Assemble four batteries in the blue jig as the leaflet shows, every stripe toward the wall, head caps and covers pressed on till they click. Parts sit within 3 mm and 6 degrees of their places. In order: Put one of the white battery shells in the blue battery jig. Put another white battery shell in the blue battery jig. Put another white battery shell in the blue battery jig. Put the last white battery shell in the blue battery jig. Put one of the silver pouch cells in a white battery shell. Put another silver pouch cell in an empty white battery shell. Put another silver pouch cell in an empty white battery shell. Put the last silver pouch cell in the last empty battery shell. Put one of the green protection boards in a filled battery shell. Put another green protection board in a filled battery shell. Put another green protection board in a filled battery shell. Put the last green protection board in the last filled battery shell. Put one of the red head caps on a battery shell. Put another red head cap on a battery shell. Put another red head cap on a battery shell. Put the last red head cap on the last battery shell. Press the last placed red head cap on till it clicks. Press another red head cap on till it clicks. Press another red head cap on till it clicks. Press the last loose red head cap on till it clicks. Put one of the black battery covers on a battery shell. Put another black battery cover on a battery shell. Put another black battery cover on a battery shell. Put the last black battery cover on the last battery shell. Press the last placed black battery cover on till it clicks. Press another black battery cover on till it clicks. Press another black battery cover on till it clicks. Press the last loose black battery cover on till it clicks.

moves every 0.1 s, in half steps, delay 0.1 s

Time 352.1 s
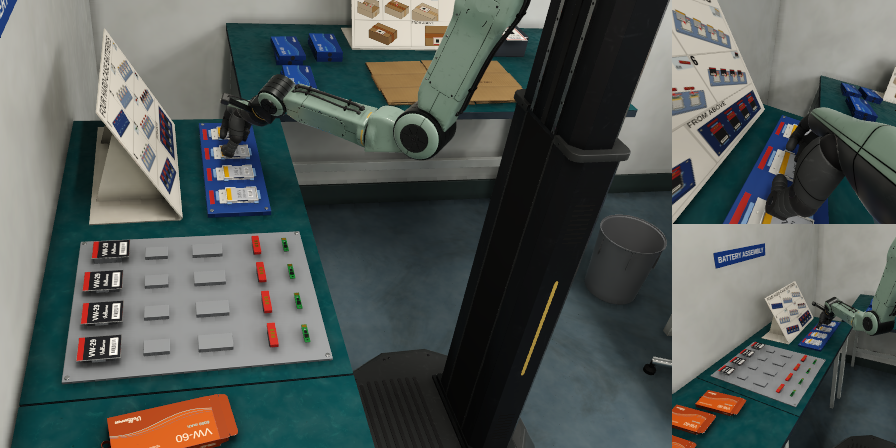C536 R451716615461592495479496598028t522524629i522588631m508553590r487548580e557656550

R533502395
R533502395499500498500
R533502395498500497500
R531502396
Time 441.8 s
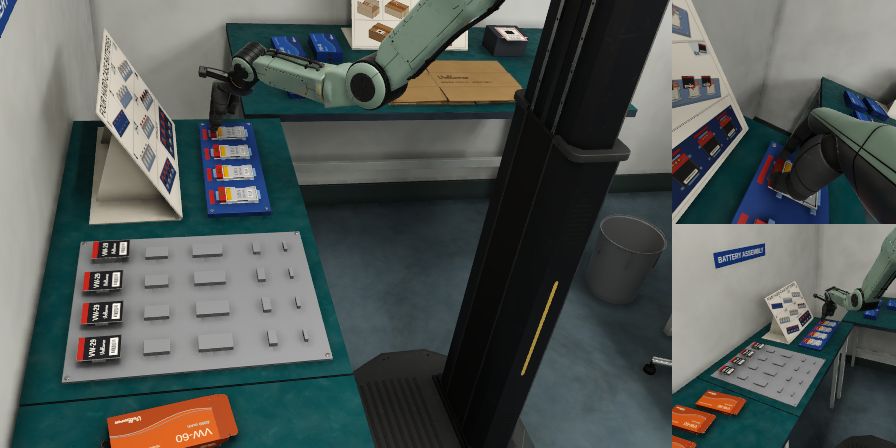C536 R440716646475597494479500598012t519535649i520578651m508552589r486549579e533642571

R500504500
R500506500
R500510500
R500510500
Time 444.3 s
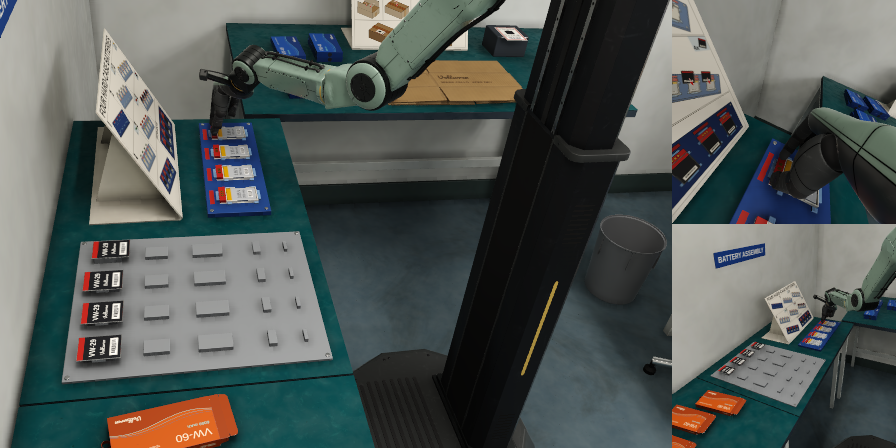C536 R441717646475597495479500598012t519535649i520578650m508552589r486549579e533643571

R504488499500498500500
R504494499
hold
R500500500
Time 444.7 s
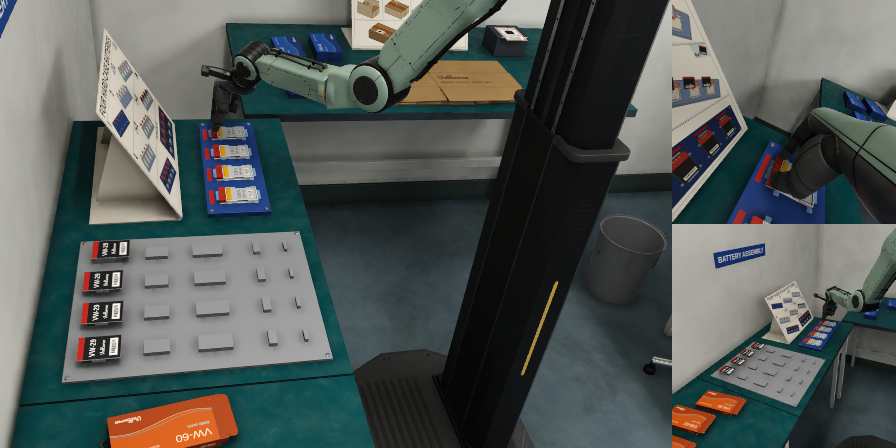C536 R442714646475597494478500598012t519535649i520578650m508552589r486549579e535644570

hold
Rt500500499i500501500
Rt518508499i500513501m499502504r500500502
Rt547528490i500544497m498514538r500499519
Rt559549472i504573482m495565561r496530556
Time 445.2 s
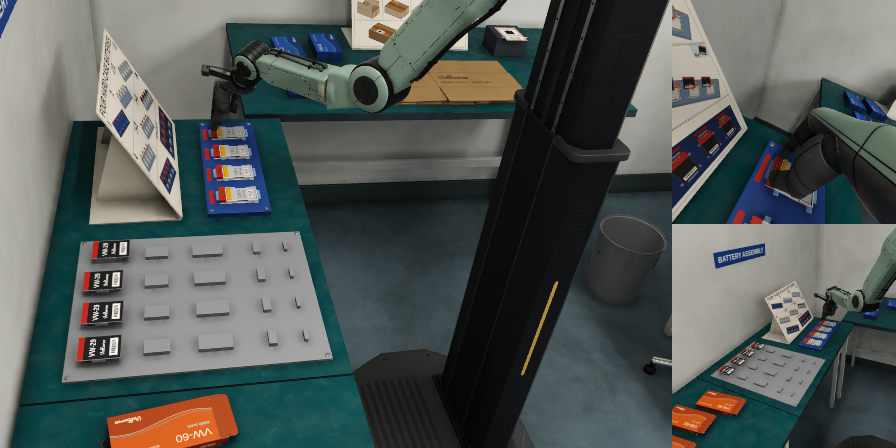C536 R442714646475597494478500598012t530538649i520586651m508553593r486548581e535644570

Rt542564454i511570472m497617534r492592555
Rt504565447i511548470m500615492r492616520
Rt488542466i510522481r496589484
Rt493517484i504505496m502513490
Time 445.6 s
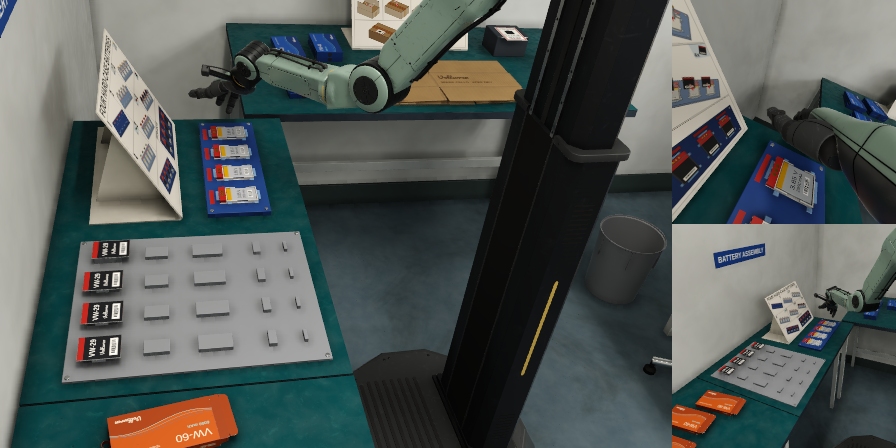C536 R442714646474597494478500598037t576618592i532668620m505679628r478659630e535644570

Rt499500501i499490510m500493506r500512490
Rt499482512i490454531m499445525r500477514
Rt485465517i489417532m500395502r504421519
Rt470452509i494411518m502390458r508387481
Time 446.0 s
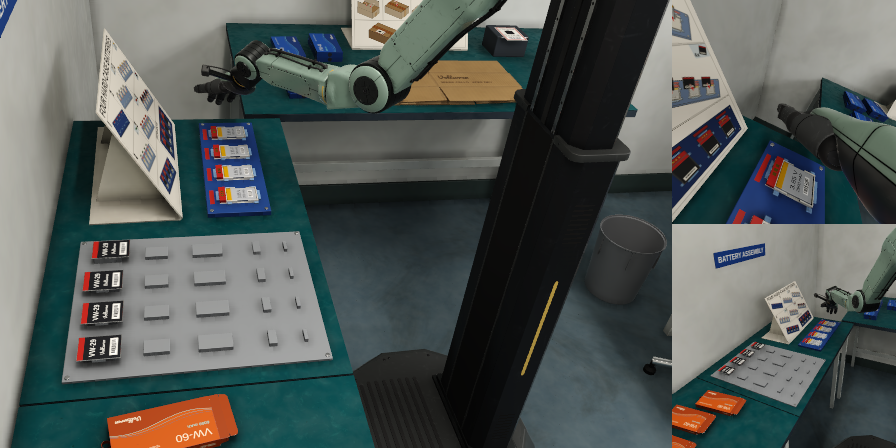C536 R442714646475597494478500598013t572611600i526642642m505645647r478654633e535644570

Rt460451494i499435501m503433445r508412441
Rt472466492i501468495r505461442
Rt485482496m501497490
Rt494496496m500499493r500500493
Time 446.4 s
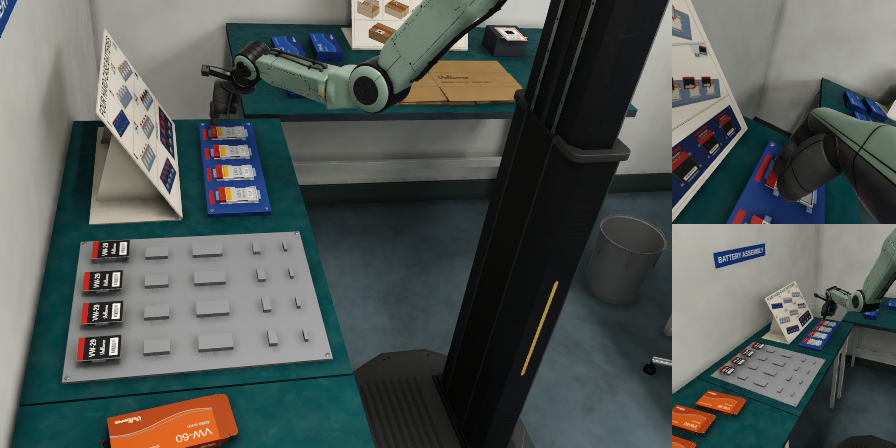C536 R442714646475597494478500598000t533557600i523563650m508553596r487549583e535644570

Rt498498499i500496499
R500504500t498498499
R500508500t498498498i500499500m500500498
R500508500i500498500m500500499
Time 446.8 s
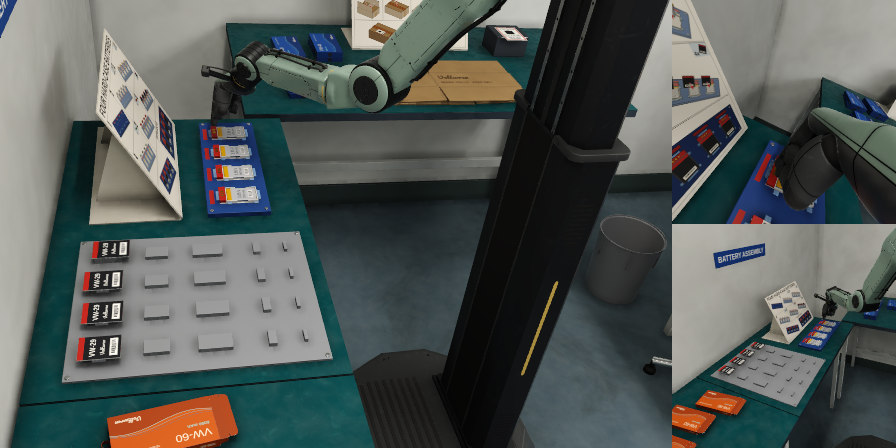C536 R442715646475597494478500598000t529553598i523559649m508552590r487549580e535644570

R500506500t499500499
R500508500
R500508500
R500508500
